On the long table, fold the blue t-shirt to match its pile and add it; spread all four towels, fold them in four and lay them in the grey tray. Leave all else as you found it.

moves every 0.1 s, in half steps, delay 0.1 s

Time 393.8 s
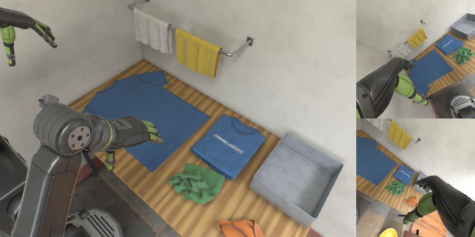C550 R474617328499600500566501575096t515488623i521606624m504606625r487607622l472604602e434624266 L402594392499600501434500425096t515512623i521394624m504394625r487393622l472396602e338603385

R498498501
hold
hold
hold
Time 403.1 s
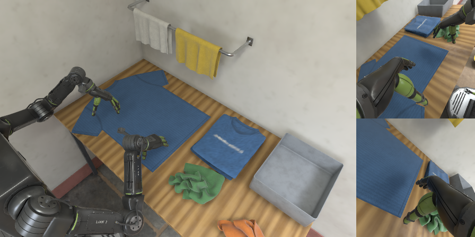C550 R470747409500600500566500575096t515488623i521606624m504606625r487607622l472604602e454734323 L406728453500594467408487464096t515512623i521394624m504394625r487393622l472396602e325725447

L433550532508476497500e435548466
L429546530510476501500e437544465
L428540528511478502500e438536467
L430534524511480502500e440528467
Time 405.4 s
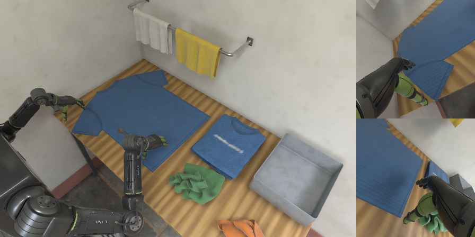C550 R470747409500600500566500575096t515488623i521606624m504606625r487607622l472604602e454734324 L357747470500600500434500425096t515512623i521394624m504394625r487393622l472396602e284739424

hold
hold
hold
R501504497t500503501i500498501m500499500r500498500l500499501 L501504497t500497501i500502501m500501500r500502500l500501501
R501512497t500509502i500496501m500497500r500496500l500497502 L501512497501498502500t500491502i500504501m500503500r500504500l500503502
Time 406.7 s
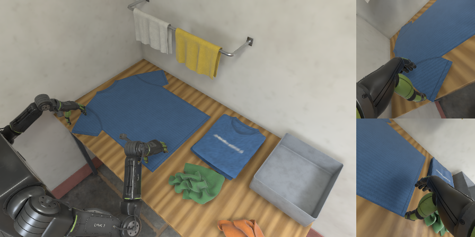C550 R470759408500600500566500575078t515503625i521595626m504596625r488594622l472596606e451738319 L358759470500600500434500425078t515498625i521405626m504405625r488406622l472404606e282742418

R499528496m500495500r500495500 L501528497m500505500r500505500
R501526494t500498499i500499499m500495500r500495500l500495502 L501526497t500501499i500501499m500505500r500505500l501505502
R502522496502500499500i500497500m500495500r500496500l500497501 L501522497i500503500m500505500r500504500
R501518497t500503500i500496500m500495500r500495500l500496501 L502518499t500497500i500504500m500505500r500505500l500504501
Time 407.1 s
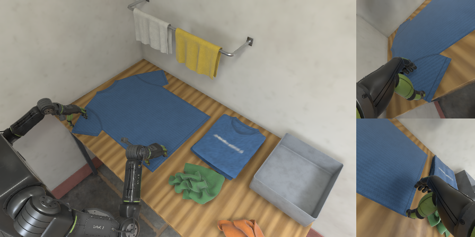C550 R471765408500600500566500575066t515507624i521589626m504588625r488588622l472589609e450740317 L358765469500600500434500425066t515492624i521411626m504412625r488412621l473411609e282744415

R499516496i500495500m500496500 L501518497i500505500m500504500l500503500
R501514497t500503500i500499500m500499500r500498500 L501514497r500502500
R501508497t500510500i500497500m500498500 L499508498t500495500i500501500
R499502498t499500500i500500499m499500500 Lt500490500i500503500m500502500
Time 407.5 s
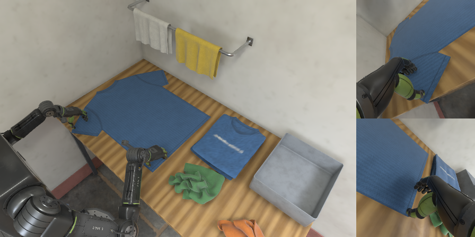C550 R471768407500600500566500575057t515513624i521585626m504585625r488585622l473587609e449741316 L358768469500600500434500425059t515489624i521414625m504415625r488415622l472413609e282744413

Rt500498500i500498500m500499500 Lt500501500i500501500m500501500
Lt500503500
Rt500498500 Lm500499500
hold
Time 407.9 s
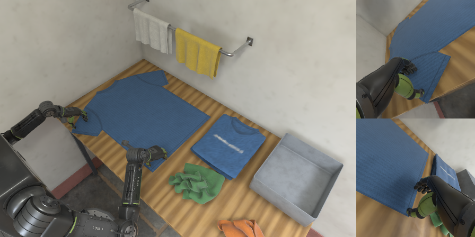C550 R471768408500600500566500575060t515509624i521584626m504585625r488585622l473587609e449741316 L358768469500600500434500425059t515490624i521416625m504416625r488415622l472413609e282744413

R499496496 Lt500501500
hold
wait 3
R499502498 L500502500
R499504498 L500504500
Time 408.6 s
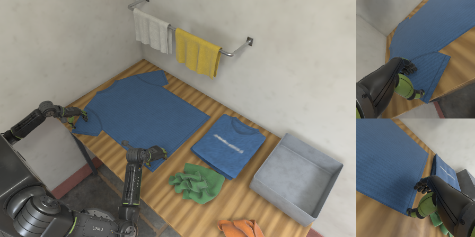C550 R470768407500600500566500575060t515509624i521584626m504585625r488585622l473587609e449741315 L358768470500600500434500425060t515490624i521416625m504416625r488415622l472413609e282744413

R499506498 L501506497500498500500
R501506497 L499506496
R501508497 L501508497
R502508499 L499508498
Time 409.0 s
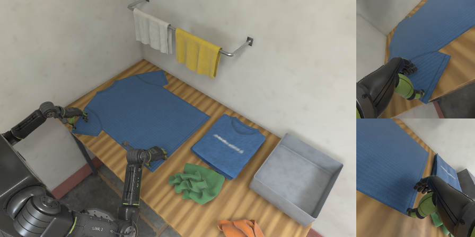C550 R470770407500600500566500575060t515509624i521584626m504585625r488585622l473587609e448741315 L358770469500600500435500424060t515490624i521416625m504416625r488415622l472413609e282745412

R500508500 L499508498
R499508498 L499508498
R499510498 L499510498
R499510498 L499510498
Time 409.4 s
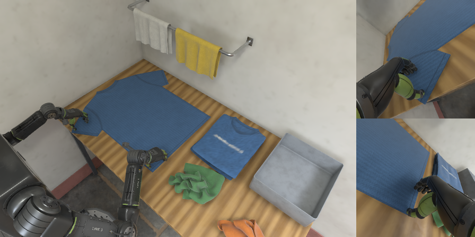C550 R471772407500600500566500575060t515509624i521584626m504585625r488585622l473587609e448742315 L358773470500600500435500424060t515490624i521416625m504416625r488415622l472413609e282745411

R499510498 L501510497
R499510498 L502508499
R499510498 L501508497
R499494498 L499498498
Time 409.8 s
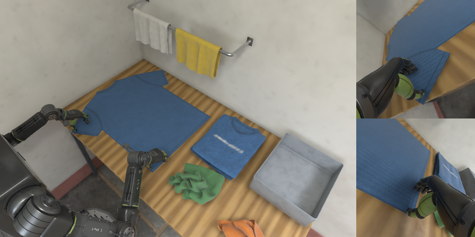C550 R470775407500600500566500575060t515509624i521584626m504585625r488585622l473587609e447742314 L359774470500600500435500424059t515491624i521416625m504416625r488415622l472413609e282746411

hold
L499498498
hold
hold
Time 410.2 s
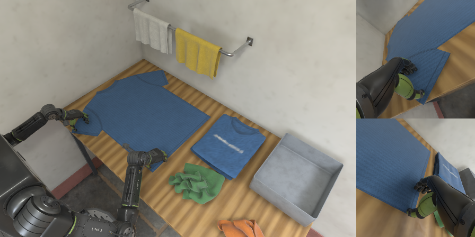C550 R470774407500600500566500575060t515509624i521584626m504585625r488585622l473587609e447742314 L358774470500600500435500424060t515491624i521416625m504416625r488415622l472413609e282746411

hold
L501500497
R500502500
R500504500 L501502497
R499506498 L499504498
R499506498
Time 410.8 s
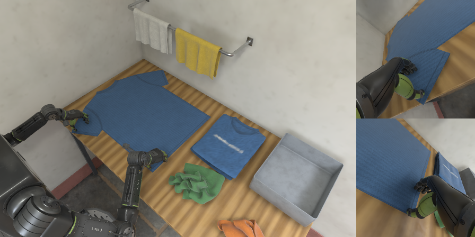C550 R471775407500600500566500575060t515509624i521584626m504585625r488585622l473587609e447742314 L359774470500600500435500424060t515491624i521416625m504416625r488415622l472413609e282746411

R499506498 L499504498
R501506497
R501506497
R499508498 L499506498m500499501
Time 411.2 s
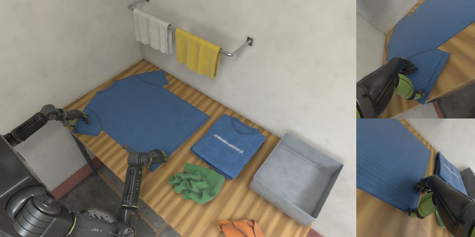C550 R470776407500600501566499575060t515509624i521584626m504585625r488585622l473587609e447742314 L358774470500600501435501424060t515491624i521416625m504416625r488415622l472413609e282746411

hold
R501506497t500504500i500499500m500499500r500494500l500494500 Lt500496500i500502500m500501501r500506500l500506500
Rt501512500i500494500m500497500 Lt501488499i500506500m500503500
Rt501520498i500490499m500494499 Lt501481498i500510499m500505499
Rt501522497i500489499m500494499r500497500l500498500 Lt501482498i500510499m500506499r500503500l500503500
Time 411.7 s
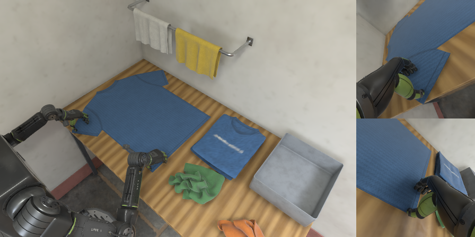C550 R470776407500600500566500575049t515517624i521579625m504582625r488579622l473581609e447742314 L359774470500600501435501424047t516481624i521420625m504418625r488420622l473419609e282746411

Rt501520496i500489498m500491499r500495500l500496500 Lt501487498i500510499m500507500r500505500l500505500
Rt501508499m500492500r500492500l500493500 Lt500495500m500506501r500507500l500507500
R499504498t500500501i500496500r500492500l500492500 Lt499501500i500505500r500507500l500507500
R498506497t499495502m500496501r500493500l500493500 Lt499504501m500504500r500506500l500505500
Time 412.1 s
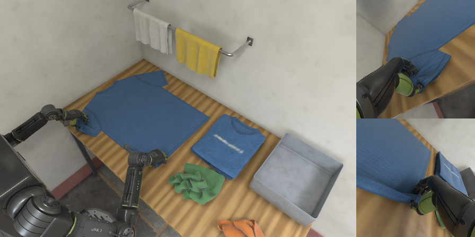C550 R471776407500600501566499575024t516533622i521569624m504574624r488572622l473574609e446743314 L359774470500600501435501424029t516470623i521428625m504425625r488427622l472426609e282746411

R498506497t499495502r500495500l500495500 Lm500503500r500505500l500504500
Rt499495502i500500501m500497501r500496500l500496500 L498506497t500504501i500501500
Rt500495501m500498500r500499500l500498500 Lt500503501r500501500l500501500
Rt500492501i500503500m500501500r500504500l500503500 Lt500505501i500499501m500499501r500497500l500497500
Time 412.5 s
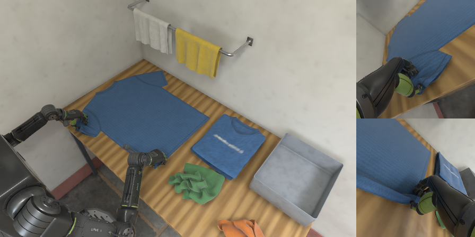C550 R471776408501600501566499575025t516530623i521569625m504572625r488567622l472569610e446743314 L359774470500600501435501424031t515474623i521428625m504427625r488432622l472430609e282746411

Rt499488501i500507500m500504500r500509500l500509500 Lt500508501i500496501m500497501r500492500l500493500
Rt499487501i500508500m500505500r500510500l500510500 Lt500509501i500495501m500496501r500491500l500492500
Rt499487501i500507501m500505501 Lt500508500i500495500m500496500r500494500l500494500
Rt500488501m500504501 Lt500506500i500495500m500496500
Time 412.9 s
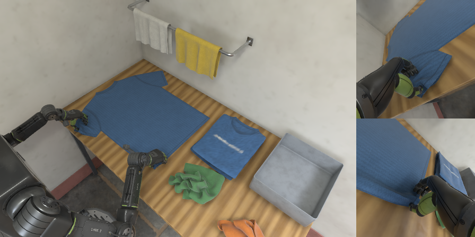C550 R471776407500600501566499575039t515522623i521576625m504576625r488577622l472578610e447743314 L359774470500600501435501424041t515481624i521426625m504425625r488423622l472422609e282746411

Rt500489501i500503501 Lt500505500
Rt500491501 L499506498t500504501i500496500m500497501
Rt500501501i500499500m499500500r500494500l500495500 Lt500497500i500500501m500499500r500506500l500506500
R501508497t501511499i500494499m500497499 Lt501488499i500505500m500502500
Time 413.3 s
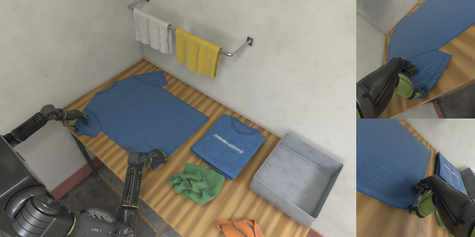C550 R471776407500600501566499575047t515516624i521578626m504578625r488577622l472578610e447743314 L358774469500600500435500424046t515484624i521423625m504423625r488424622l472422609e282746411

Rt501520497i500490498m500495499 Lt501479496i500511498m500505499
R501508497t502524495i500489498m500494499 Lt502476494i500513497m500506499
Rt502524493i500488498m500493499r500498500l500497500 Lt502479494i500514497m500508499r500503500l500503500
Rt501512497m500494500r500496500l500496500 Lt501490498i500509499r500504500l500504500
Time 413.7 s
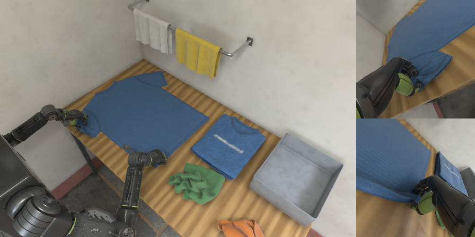C550 R471776407500600501566499575014t516540620i521566624m504572624r488571622l472574610e446743314 L359775470500600500435500424012t517460619i521435623m504429623r488429622l472427609e282746411

Rt500504499m500495500r500495500l500494500 Li500506500m500505500r500505500l500505500
R498504497t499496502i500498500m500496500r500494500l500494500 L498504497t499503502i500502501m500503501r500505500l500505500
R498506497t499493503i500500501m500498501r500495500 Lt499506503i500500501r500505500l500505500
Rt499492503i500502501l500497500 L498506497t499507503m500501501r500504500l500505500
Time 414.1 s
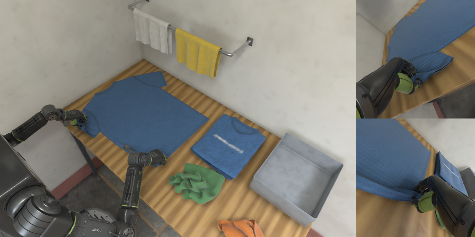C550 R471776408501600501566499575009t516540621i521562624m504566624r488564622l472566610e446743314 L359774470500600501435501424008t516460621i521439624m504434624r488436622l472434609e282746411

Rt499493503r500498500l500498500 Lt499507503i500499501r500504500
R498508497t499494502r500498500l500498500 Lt499506502i500498501
Ri500502501m500500501 Lm500500501r500501500
Rt500494502i500502501r500501500l500501500 Lt499506501i500497501r500498500l500498500
Rt500495502i500503501m500502501r499500500l500500499 Lt499507502m500501501r500496500l500496500
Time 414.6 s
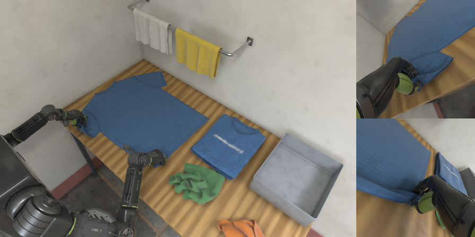C550 R471776407501600501566499575014t515536622i521563624m504566624r488562622l472564610e446743314 L359774470500600501435501424013t515465623i521438624m504434624r488439622l472436609e282746411

Rt500501500i500500501m500500501 L498506497t499508502i500496501m500502501
R498508497t501507498i500497499m500498500r500499500l500499500 Lt500507502
Rt501507498i500496499 Lt500506502i500497501
Rt501512496i500493498m500496499l500499500 Lt500499500i500499500r500505500l500505500
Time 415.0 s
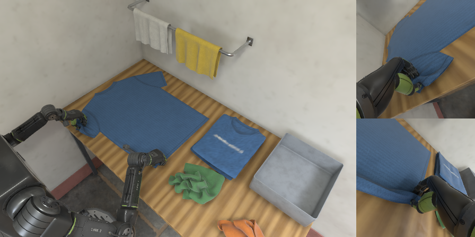C550 R471776407501600501566499575008t516540621i521562624m504565624r487562622l472564609e446743314 L359774470500600501435501424018t515469624i521436625m504436625r488435622l472433609e282746411

Rt501514495i500492498m500495499r500499500 Lt501489497i500505499m500502499
Rl500499500 L498506497t502481493i500510497m500505498l500505500
Rt501509496r500498500l500499500 Lt502481493i500510497
Rt502516493i499489497m500495499r500498500l500498500 Lt502480491i500511496m500506498r500501500
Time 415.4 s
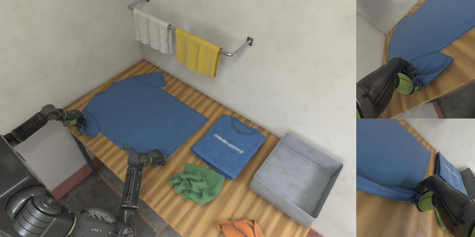C550 R471776407501600501566499575002t516544621i521560624m504562624r487561622l472563609e446743314 L359774470500600500435500424002t516457621i521441624m504438624r488440622l472438609e282746411

R499508496 L499504498t503480491i499512496m500506498
Lr500501500l500501500
Rt501514494m500496499r500498500l500498500 L499506498t502482491r500502500l500502500
R501508497t502520490i500485495m501494498 Lt503477488i500516494m500507498l500503500
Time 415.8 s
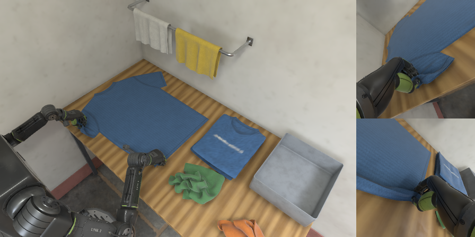C550 R470776407501600501566498575001t516545621i520561624m504560624r487559622l472561609e446743314 L359774469500600500435501424000t516456621i520441624m504440623r488441622l472439609e282746411

Rr500498500 Lt503478488r500502500
Rt503524487i500483494m500493498l501499500 Lt503476487i499517493m500508497r500502500
Rt503525486i499482493m500493497r500499500 L499506498m501508497l501501500
Rt503526486m500492497r500499500l500499500 Lt503475486i498518493
Ri499481493l500499500 Li500518493m501508497r500501500
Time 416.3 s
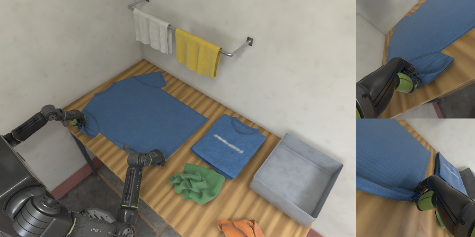C550 R470776407501600501566499575000t516545621i520560625m504559624r487557622l472559609e446743314 L359774469500600500435501424000t516455621i519441624m504442624r488444622l473442609e282746411

Rr500499500l500499500 Ll500501500
Rt504526485m501492497r500499500l500499500 Li500519493
Ri500480492l500499500 Lt503474486m500508497r500501500
Rr500499500 Ll500501500
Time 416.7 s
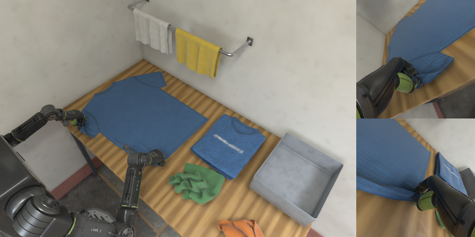C550 R471776407501600501566498575000t516545621i520560625m504559624r487556622l472558609e446743314 L359774469501600500435501424000t516456621i519441625m504442624r488445622l473443609e282746411

Rt503527485 Lm500508497
R499508498t503527485m500491497 Lt504473485i501520492m501509496r500501500l500501500
Ll500501500
Rm500491496l500499500
Rr500499500 Lt504473485
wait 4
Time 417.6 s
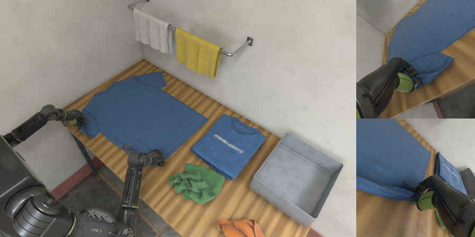C550 R471776407501600501566499575000t517545621i521560625m504559624r488554622l472557609e446743314 L359774469501600501435501424000t516456621i519441625m505442624r488446622l473444609e282746411

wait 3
R496500493 L494500494
R491490487497500502500 L489492490
R487482484 L486484485
R486478483t503527484 L486480483501502502500r500501500
R483482478 L484482479
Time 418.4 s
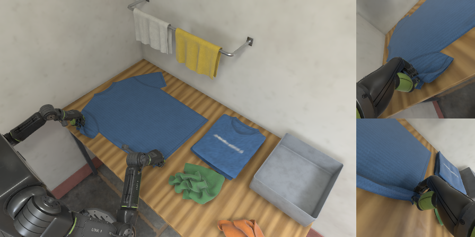C550 R469774405500600500566500575000t517546621i521560625m504559624r488554622l472557609e447743312 L357772468500600500435500424000t516454621i519440625m505443624r488446622l473444609e279745410

R482486476498500501500 L480486477
R478490474 L476492475498500501500
R477494472 L474494471
R474496467 L473494470
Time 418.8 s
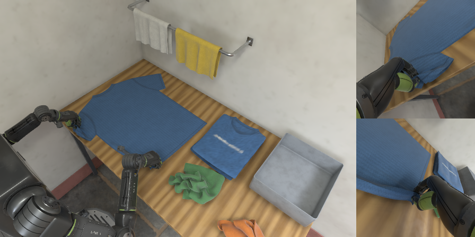C550 R464771400499600499566501575000t517546621i521560625m504559624r488554622l472557609e446743308 L351770462499600500434499425000t516454621i519440625m505443624r488447622l473444609e274743406

R471494466 L474494467
R471496466 L473496465
R473498465i499479492 L473496465
R474498467 L471498466
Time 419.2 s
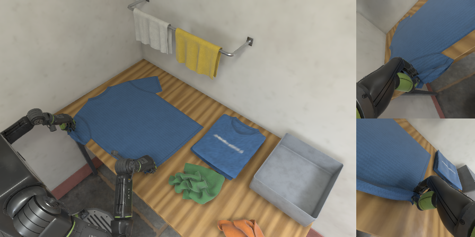C550 R458771392500600499566501575000t517546621i521560625m504559624r488554622l472557609e444744301 L346769455499600500434499425000t516454621i519440625m505443624r488447622l473444609e268741398

R473498470 L472498468
R477498472t503528484m500491496l500499500 L477498472
R478498474i500479491 L479498475
R480498477 L480498477
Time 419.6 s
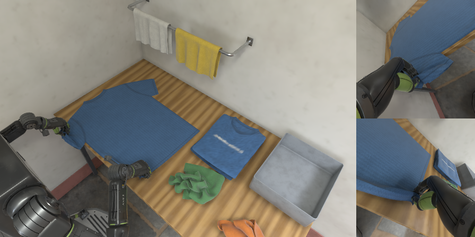C550 R452770386500600499566501575000t516546622i520560626m504558624r488554622l472556609e442744296 L340769449499600500434499425000t516454621i519440625m505443624r488447622l473444609e263738391

R482498480r500499500 L482498480
R491498487 L490498488
Rm501492497 L497500495
hold
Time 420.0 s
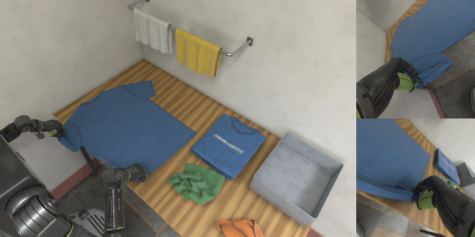C550 R450770383500600499566501575000t517547621i523560626m503557624r488554622l472556609e441744293 L337769446499600500434499425000t516454621i519440625m505443624r488447622l473444609e261736387

R501500502
Ri497478491l500499500
hold
R500500500
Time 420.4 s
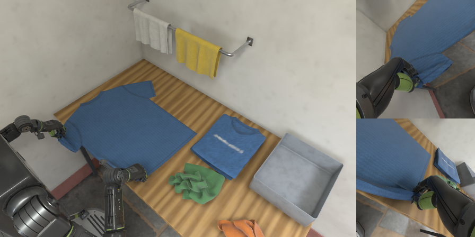C550 R450770384499600499566501575000t516547621i521560626m504557624r488553622l472555609e441744293 L338769446499600500434499425000t516454621i519440625m505443624r488447622l473444609e261737387

R501500502t504527484 L501500502
hold
hold
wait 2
R503496501m501492496 L505488504
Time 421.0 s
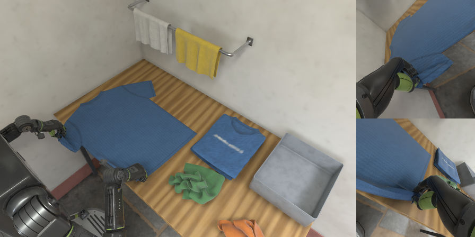C550 R450770384499600499566501575000t516547621i521560626m504556624r488553622l472555609e441745293 L338769446499600500434499425000t516454621i519440625m505443624r488447622l473444609e261737387

R505492504498502501500 L509478511
R506490506 L513474513
R504490507498500501500 L513474513
R506490506497500502500 L513474513
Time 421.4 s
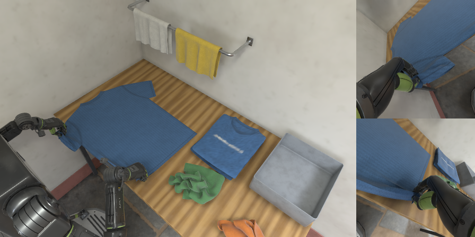C550 R451769385499600498566502575000t516547621i521560626m504556624r488553622l472555609e442744296 L340764449499600500434499425000t517454621i519440625m505443624r488447622l473444609e262737393

R506490506 L513474513
R506490506499500503500 L514472515501500497500
R506488506 L515472516
R507488507497500502500 L515470516
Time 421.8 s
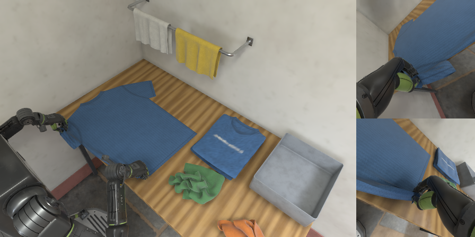C550 R452767386497600497566504575000t516547621i521560626m504556624r488553622l472555609e443744298 L343760452500600500434500425000t517454621i519440625m505443624r488447622l473444609e265738401

R507486507 L518470517
R507486507497500502500 L519470518
R510486508 L519468518
R510486508499500503500 L519466521
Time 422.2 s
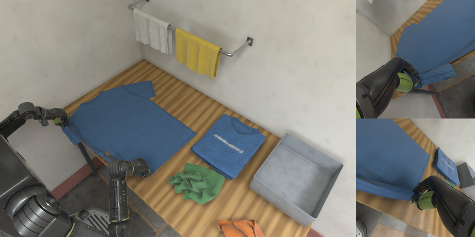C550 R453764388496600494566507575000t516547621i521560626m504556624r488553622l472555609e445743303 L347753456500600500434500425000t517454621i519440625m505443624r488447622l473444609e269737410

R508486509498500504500 L521466522
R511484510495500503500 L523464523
R512482511495500503500 L524462525498500501500
R513478513496500505500e519486528 L526458529
